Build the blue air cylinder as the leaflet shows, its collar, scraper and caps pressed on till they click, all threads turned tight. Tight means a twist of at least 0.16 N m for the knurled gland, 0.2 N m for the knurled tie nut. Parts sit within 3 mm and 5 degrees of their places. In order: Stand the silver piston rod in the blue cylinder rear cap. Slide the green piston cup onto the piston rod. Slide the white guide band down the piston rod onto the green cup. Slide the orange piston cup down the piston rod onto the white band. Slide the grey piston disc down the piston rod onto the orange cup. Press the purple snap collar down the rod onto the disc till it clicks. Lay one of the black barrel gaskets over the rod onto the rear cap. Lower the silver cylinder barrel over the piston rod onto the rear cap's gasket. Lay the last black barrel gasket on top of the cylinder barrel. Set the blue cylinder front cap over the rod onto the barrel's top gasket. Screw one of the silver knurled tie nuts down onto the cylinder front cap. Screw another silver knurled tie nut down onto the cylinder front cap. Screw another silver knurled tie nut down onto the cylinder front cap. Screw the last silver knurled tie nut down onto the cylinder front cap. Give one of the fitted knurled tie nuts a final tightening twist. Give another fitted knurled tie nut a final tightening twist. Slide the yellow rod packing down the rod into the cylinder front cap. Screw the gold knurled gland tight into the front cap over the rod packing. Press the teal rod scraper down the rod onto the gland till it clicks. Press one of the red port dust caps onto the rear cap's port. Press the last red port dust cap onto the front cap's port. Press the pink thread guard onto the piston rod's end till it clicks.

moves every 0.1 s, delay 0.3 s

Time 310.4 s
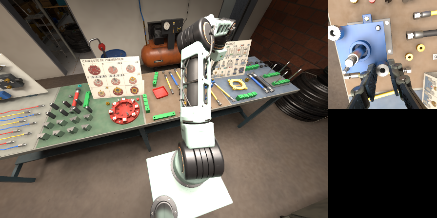C554 R579621414500600501482499598024e526540345

R501499500500558500500
R501499500500560500500e493512506
R501499500500560500500
R501499500500561500500
R501499500500556500500
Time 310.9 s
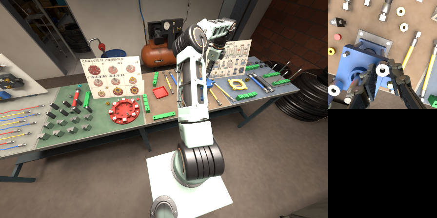C554 R579621414500600501579500561024e522546348

R501499500500534500500
R501499500500513500500
hold
hold
R500499500500475500510
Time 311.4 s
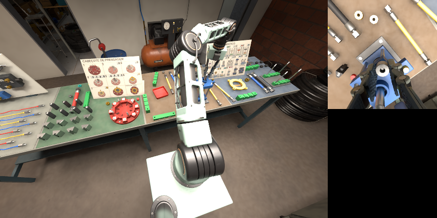C554 R579621415500600501598500479024e520549349

R500499500500451500506e503494497
R499499499500441500500
R499501499500441500500
R499500500500439500500e505492496
R499500500500439500500
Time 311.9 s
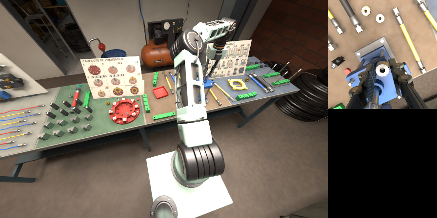C554 R579620415500600501597499524031e521546348

R499500500500441500500
R500500499500440500500
R500500499500440500500
R500500499500440500500e506493496
R500500499500441500500
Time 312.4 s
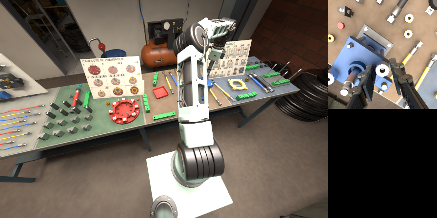C554 R579621414500600501522499598030e525541345

R500501499500440500500
R501500499500441500500
R500499500500440500500
R500499500500440499500
R500500500500441499500e507495496
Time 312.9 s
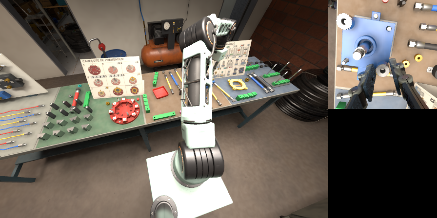C554 R579621414500600501421499562030e530537343

R500500500500441500500
R501500500500441500500
R502500500500440500500
R501500501500440500500
R500500502500440500500e509497497
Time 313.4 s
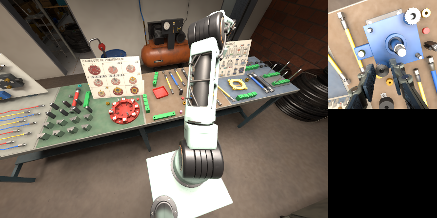C554 R579620414500600501410501457030e535533340

R500500501500440500500
R499500500500441500500
R500499500500449500484
R500500500500489500500
R500500500500534500500
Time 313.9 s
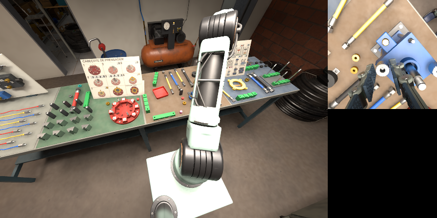C554 R579621414500600500499500400030e541531337

R500500499500556500500e487503505
R500500499500559500500
R500500499500560500500
R499500499500560500500
R499500499500560500500
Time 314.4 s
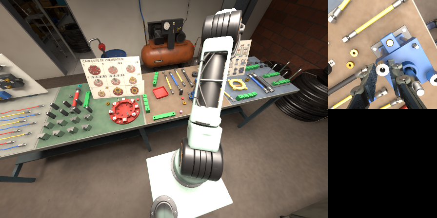C554 R579621414500600501473501404024e538532338

R499500499500559500500e487506506
R499500499500560500500
R499500499500559500500
R499500499500559500500
R499500499500560500500e489508506
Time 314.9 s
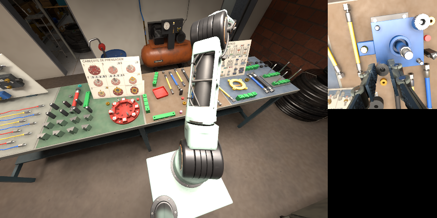C554 R579621414500600501402501483024e532535341

R499500500500560501500
R499500500500559501500
R499500500500559500500
R499500500500561500500e490510506
R500500500500559500500
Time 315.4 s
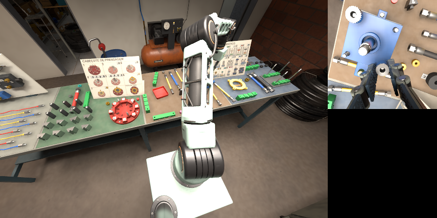C554 R579621414500600501440500580024e527539344

R500500500500559500500
R500500500500559500500
R500500500500560500500e492511505
R500500500500560500500
R501500500500560500500
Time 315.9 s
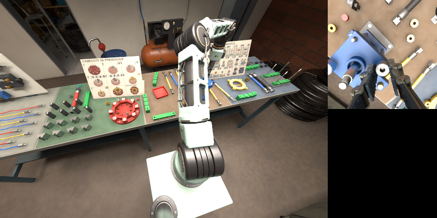C554 R579621414500600500545500589024e523543347

R501500500500559500500
R501499500500555500500e495509504
R501499500500535500500
R501499500500512500500
hold
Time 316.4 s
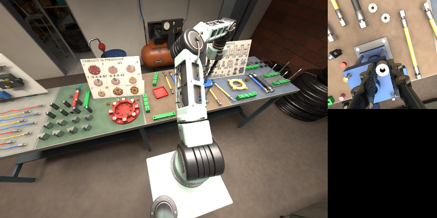C554 R579621415500600500600500498024e520549349

hold
R500499500500476500510
R500499500500451500506
R500499500500441500500e503492496
R499501500500441500500
